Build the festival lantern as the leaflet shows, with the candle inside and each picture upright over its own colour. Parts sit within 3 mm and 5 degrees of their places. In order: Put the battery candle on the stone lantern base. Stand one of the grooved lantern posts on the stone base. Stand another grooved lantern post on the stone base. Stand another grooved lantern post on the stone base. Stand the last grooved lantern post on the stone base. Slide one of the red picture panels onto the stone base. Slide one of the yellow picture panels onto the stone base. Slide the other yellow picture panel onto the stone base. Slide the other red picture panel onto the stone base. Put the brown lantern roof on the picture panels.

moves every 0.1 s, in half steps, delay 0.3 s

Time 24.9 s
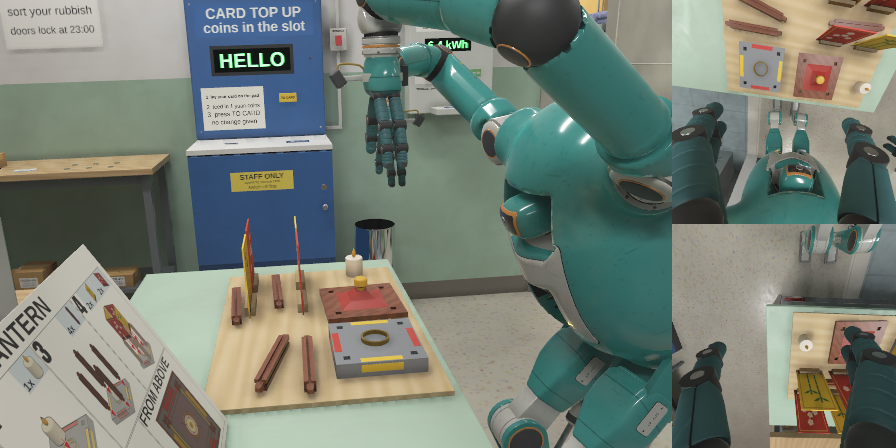C516 R528562564501600500519500402126t500425646i512574647m488574647e565502629 L518535478500600500482500598126t500575645i512426647m488426647e556491415

hold
B505502497
B517506490
B532511482
B542515478
B543515478
B534512482
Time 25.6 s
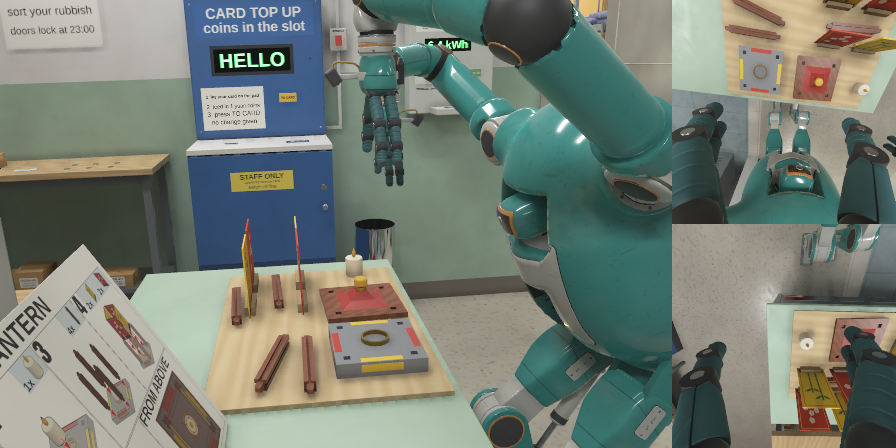C516 R525561563500600500516500401126t500425646i512574647m488574647e562503627 L512534478499600500485500599126t500575645i512426647m488426647e547491413

B519507489
hold
hold
hold
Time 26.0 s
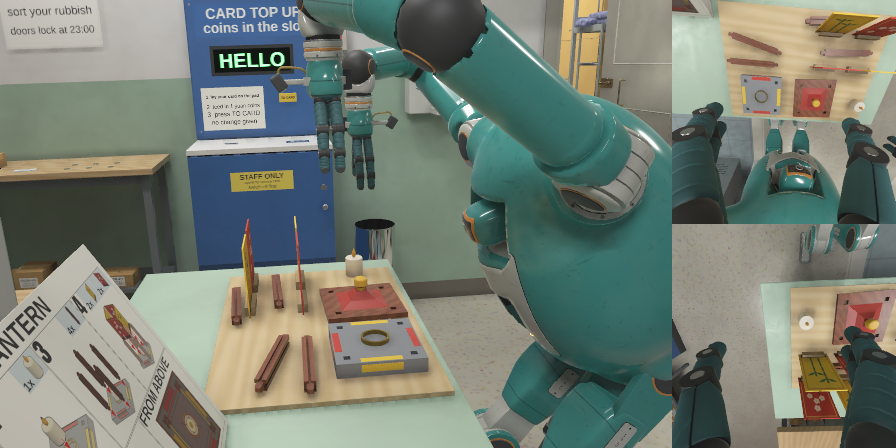C516 R512562560501600500510500401126t500425646i512574647m488574647e555502622 L495535475501600500490500599126t500575645i512426647m488426647e528491409

hold
hold
hold
hold
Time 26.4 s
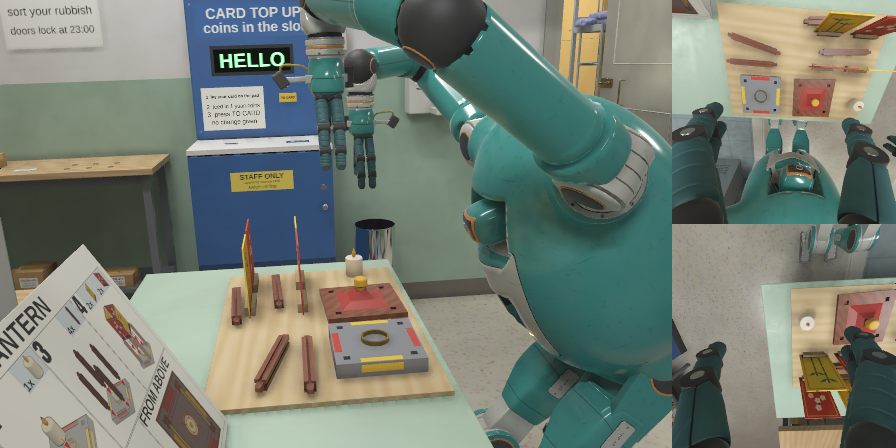C516 R514562561501600500510500401126t500425646i512574647m488574647e556502622 L497535476500600500490500600126t500575645i512426647m488426647e528491410

E503500
E521499
E551498
E581497
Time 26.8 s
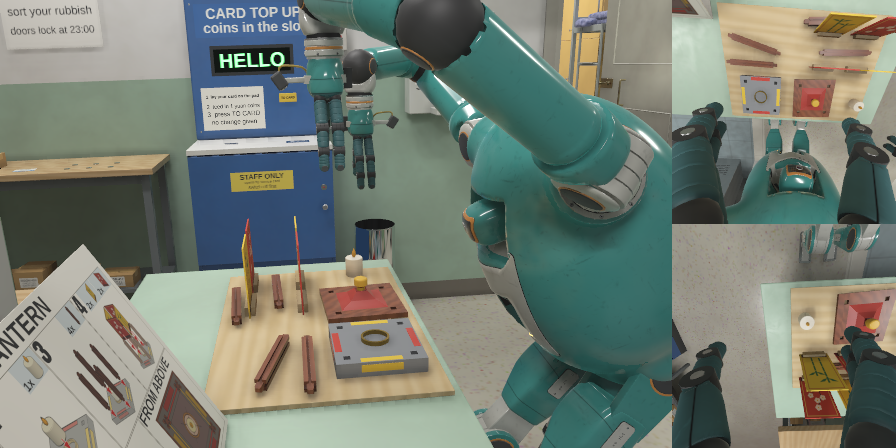C516 R513562561501600500510500401126t500425646i512574647m488574647e555502622 L496535476500600500490500599126t500575645i512426647m488426647e528491410

E598497
E593497
E567498
hold
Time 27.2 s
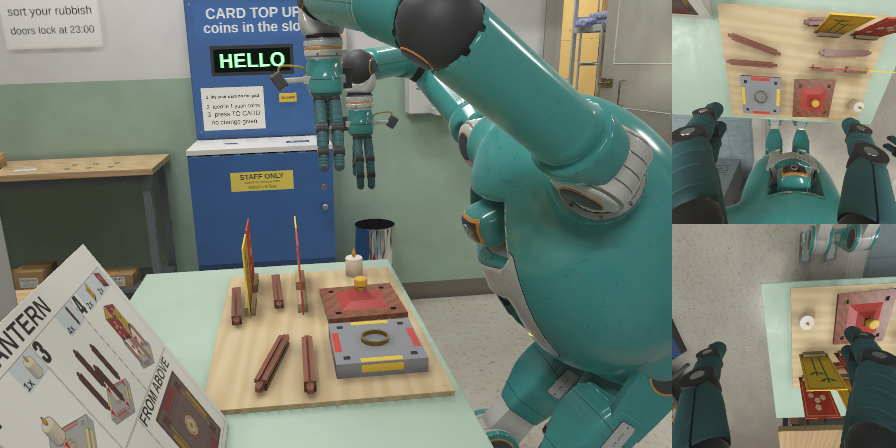C516 R513562561501600500510500401126t500425646i512574647m488574647e555502622 L496535476500600500490500599126t500575645i512426647m488426647e528491410

hold
hold
hold
hold
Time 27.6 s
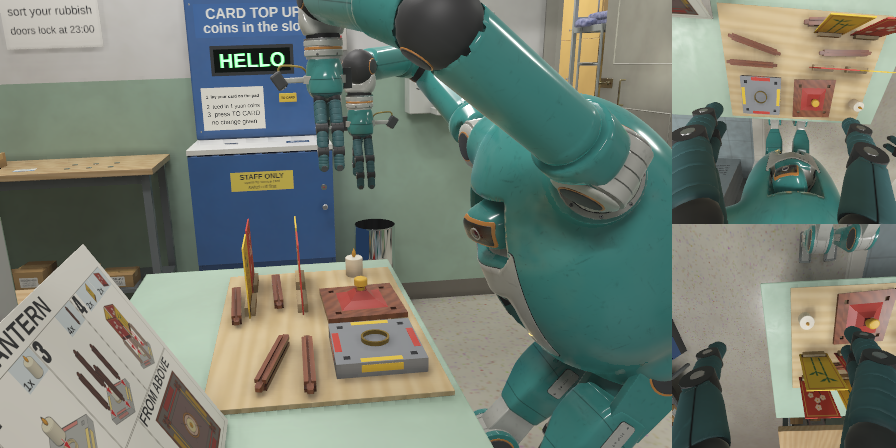C516 R513562561501600500510500401126t500425646i512574647m488574647e555502622 L496535476500600500490500599126t500575645i512426647m488426647e528491410

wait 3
R499500502
R498500504498502499500
R499498506497506501500
R498498508497508501500e507508508
R497498510496508500500e508506506
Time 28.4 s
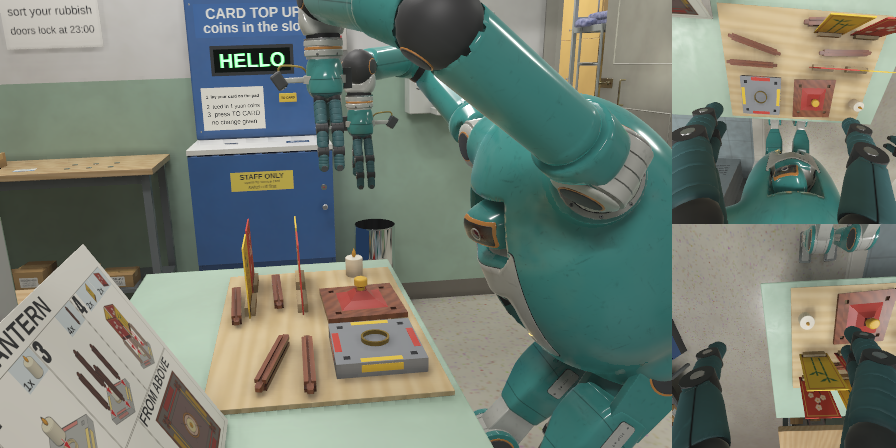C516 R513562561501600500510500400126t500425646i512574647m488574647e555503623 L496535476500600500490500599126t500575645i512426647m488426647e528491410

R495498509496508500500e506512510
R496498512494508499500e505520512
R496500512493510496500e504522513
R495500509493510496500e500524513
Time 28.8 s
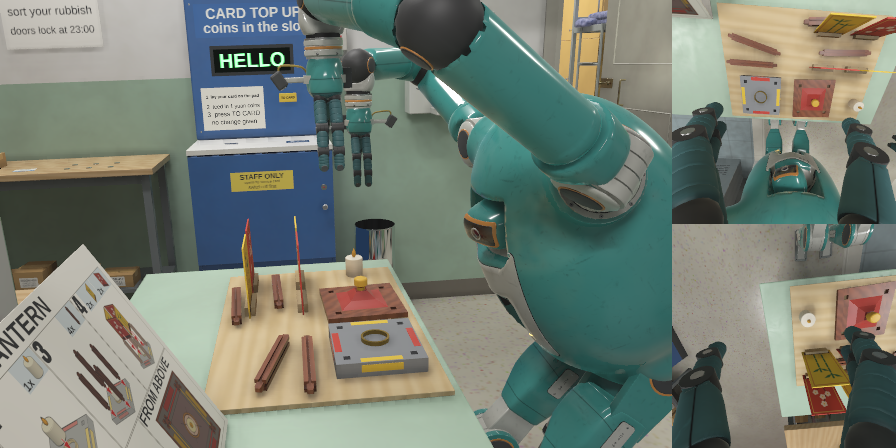C516 R512561563500600496504496400126t500425646i512574647m488574647e557506625 L496535476500600500490500600126t500575645i512426647m488426647e528491410

R495502506493510496500e498524513
R494502504490510497500e496530512
R494502499491508495500e491530513
R495504497491506495500e487530507
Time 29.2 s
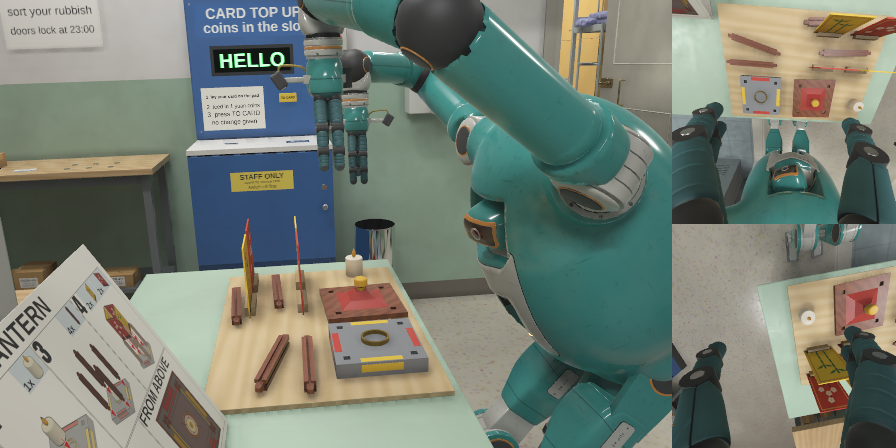C516 R512561565502600491496491400126t500425646i512574647m488574647e557511628 L496535476500600500490500599126t500575645i512426647m488426647e528491410

R495506493492504494500e481530506
R495504488492502494500e475526501
R493504483493502492500e469530500
R494504481496500491500e464526495
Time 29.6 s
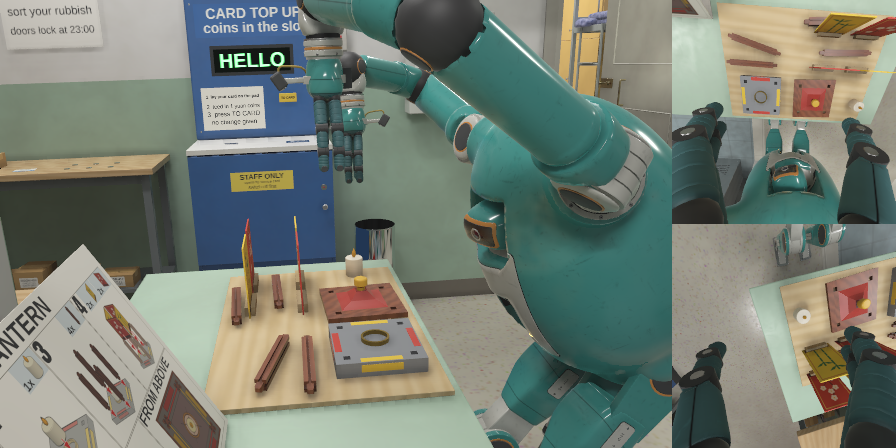C516 R510562564505599484491484402126t500425646i512574647m488574647e555518630 L496535476500600500490500599126t500575645i512426647m488426647e528491410

R495504479497498492500e465520493
R494502477499498493500e463516490
R495500475499496493500e462512487
R496500473501494494500e463506485
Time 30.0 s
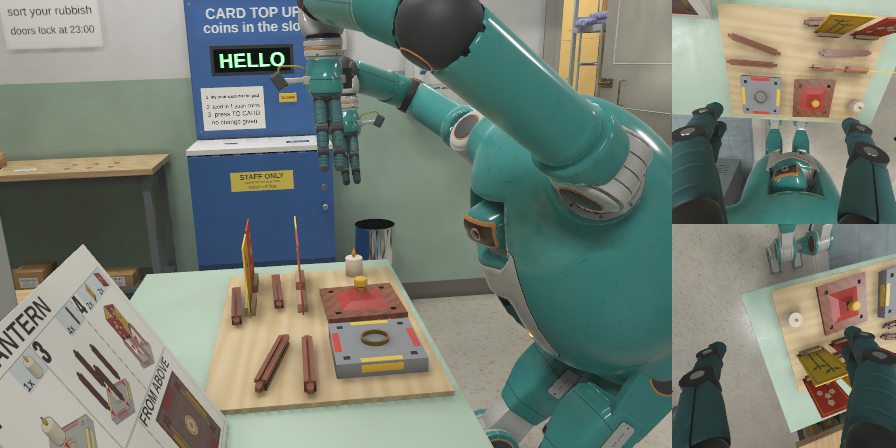C516 R509563560511597480490481402126t500425646i512574647m488574647e547523629 L496535476500600500490500599126t500575645i512426647m488426647e528491410

R497498476503494495500e464500482
R498498477505494496500e467496481
R498496479506494496500e467496481
R498494481506496496500e472490481
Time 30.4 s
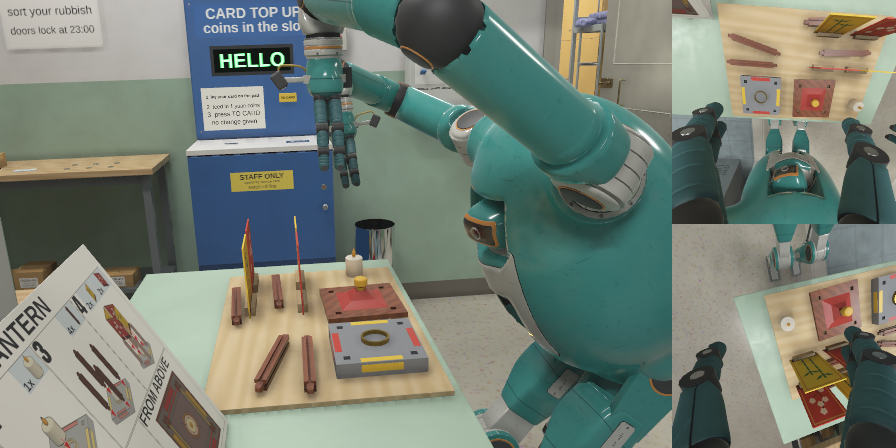C516 R508563554517597481492482402126t500425646i512574647m488574647e539525625 L496535476500600500490500600126t500575645i512426647m488426647e528491410

R500496482505496498500e474490480
R499496484505496498500e480486483
R499498488507496499500e481488484
R500496491e485492486
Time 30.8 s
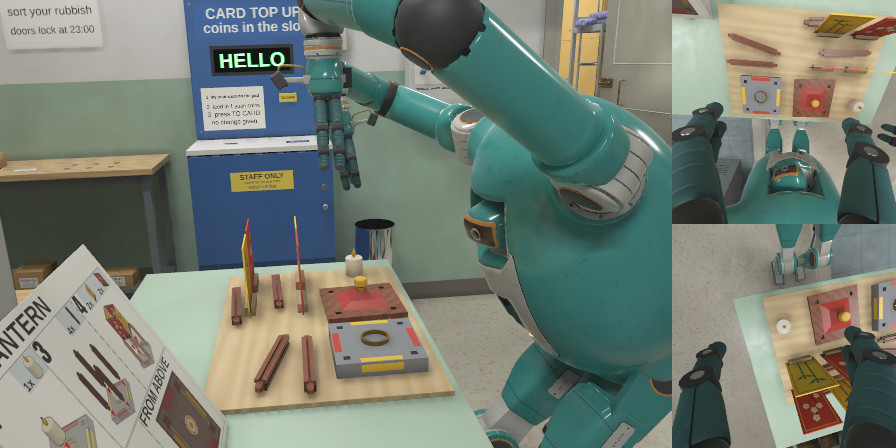C516 R508562550520597486495487401126t500425646i512574647m488574647e532523621 L496535476500600500490500599126t500575645i512426647m488426647e528491410

R499496493504498500500e488494489
R500498496503498499500e493492492
R500500496503498499500e496494495
Re496500498
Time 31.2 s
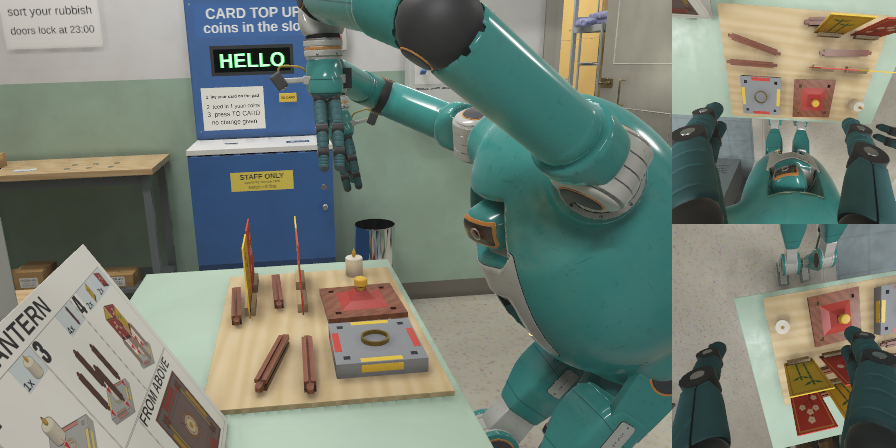C516 R508561548520597491498491400126t500425646i512574647m488574647e529521618 L496535476500600500490500600126t500575645i512426647m488426647e528491410

hold
hold
R500500500
R500500500t500502500i500498500m500498500 Lt500497500i500503500m500503500
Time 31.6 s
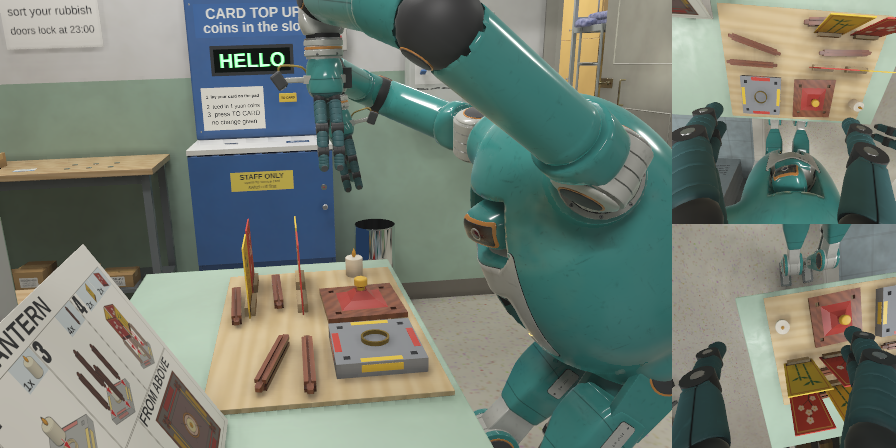C516 R508561548521598492498492400126t500425646i512574647m488574647e528520617 L496535476500600500490500599126t500575645i512426647m488426647e528491410

R500518500t500511500i500489500m500489500 L506508485502512501500t500489500i500511500m500511500
R499544497502500501500t500512500i500488500m500488500 L514518464504528502500t500488500i500512500m500512500
R500574496504498500500t500510499i500489499m500489499 L521528441506544501500t500490500i500511500m500511500
R499598493507498499500t500507499i500490499m500490499 L529536422509558500500t500493500i500511500m500511500
R499608493509498500500t500506500i500489500m500489500e480534492 L532542411511568501500t500494500i500511500m500511500
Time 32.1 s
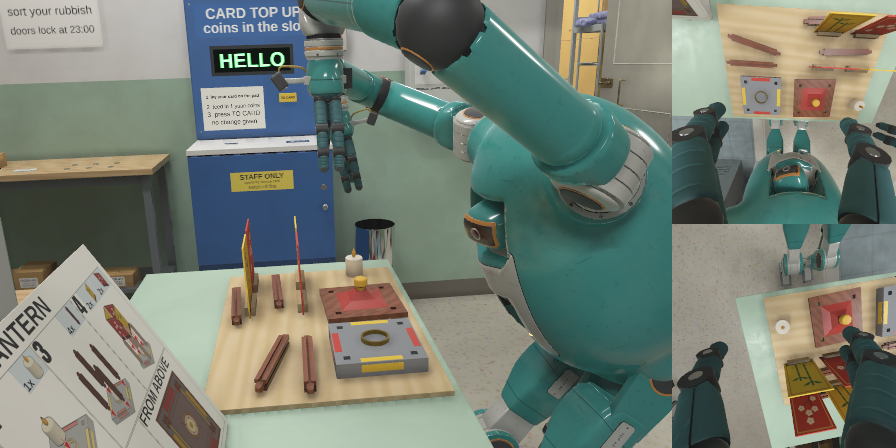C516 R508564548521598492498492400117t500432646i512566647m488566647e528522618 L497536474500600501497499600117t500568646i512434647m488434647e529493405

R499606493508498502500t500506500i500488500m500488500 L535544406512572504500t500494500i500511500m500511500
R500584496t500506500i500488500m500488500 L536546404511574505500t500494500i500511500m500511500
R499560497502500501500t500508500i500488500m500488500 L536546404511574505500t500493500i500511500m500511500e585542418
R500532500502500501500t500508500i500489500m500489500 L536546404512574506500t500492500i500511500m500511500
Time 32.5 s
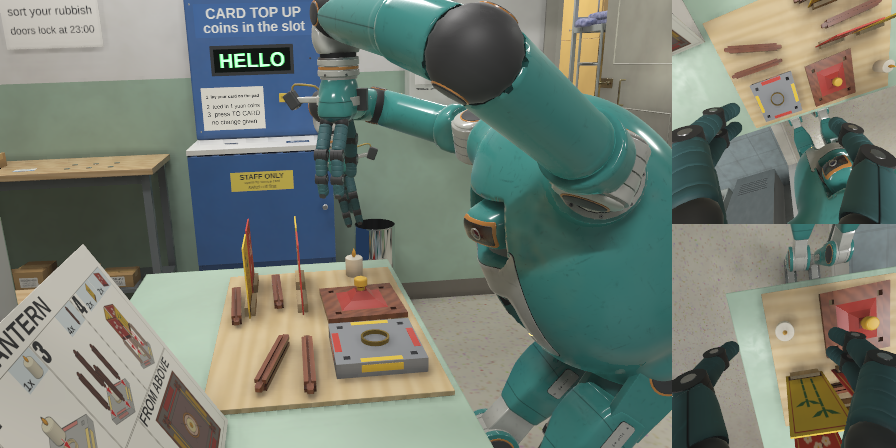C516 R508585546521598498500498400094t500442646i512553647m488553647e524530616 L503544456500600508541492591093t500558646i512447647m488447647e539503384

R501510498t500509500i500495500m500495500 L537546406512574508500t500491500i500512500m500512500
Rt500509500i500496500m500496500 L535544410511570510500t500491500i500512500m500512500
R500500500t500509500 L531540417511566510500t500491500i500512500m500512500
Rt500501500i500497500m500497500 L526532432509554509500t500491500i500506500m500506500
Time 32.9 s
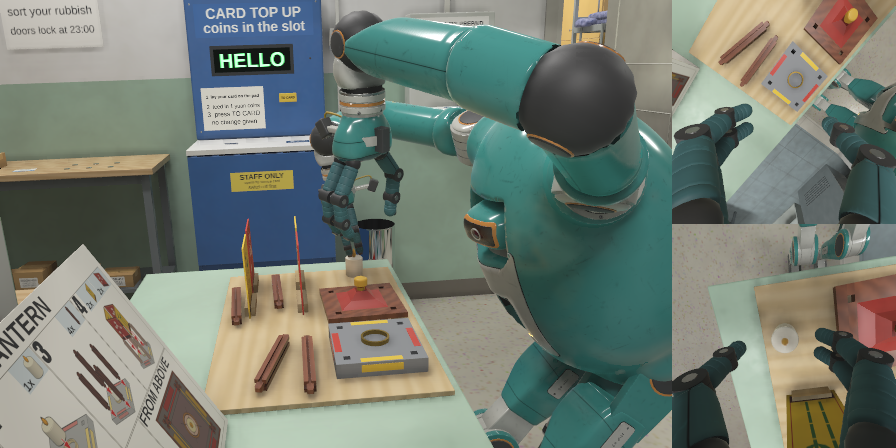C516 R508596546521598500500500400071t500451646i512539647m488539647e522534615 L511554436501599517583489555072t500549646i512461647m488461647e559513367

Rt500510499i500489499m500489499 L518522451506538505500t500489500i500505500m500505500
Rt500501500i500499500m500499500 L509512473504520502500t500488500
Rt500512498i500494499m500494499 L502504492500508500500t500498499i500504499m500504499
Rt500500501i500505500m500505500 Lt500489496i500511497m500511497
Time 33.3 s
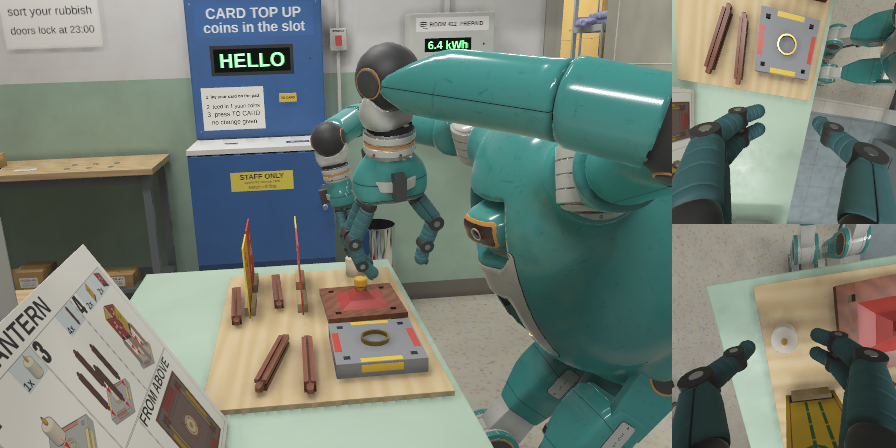C516 R508596546521598500500500400060t500459646i512536647m488536647e522534615 L518562419503597524599494513049t500538646i512472647m488472647e576516362

Rt500499500 Lt500497500i500501500m500501500
L500500500t500489498i500505499m500505499
Rt500498500 Lt500500501i500495501m500495501
Lt500501501
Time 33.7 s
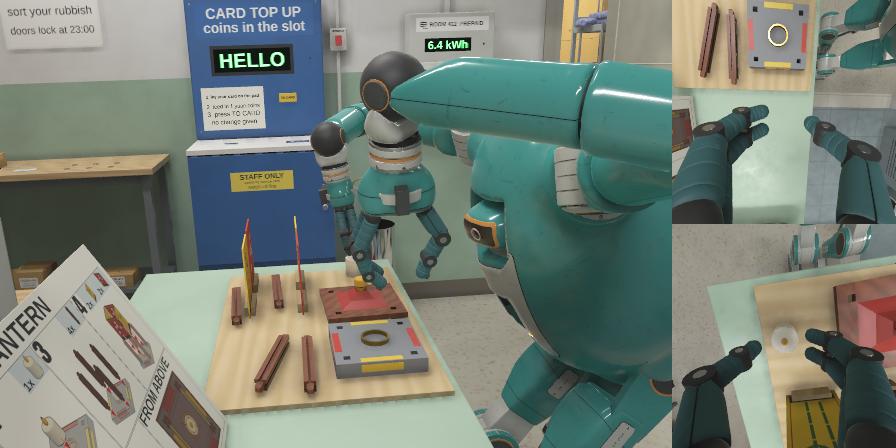C516 R508596546521598500500500400050t500466645i512533646m488533646e522534615 L518563417504597524600494507031t500527644i512479645m488479645e577516362

hold
R500512500
R501526503
R501532503
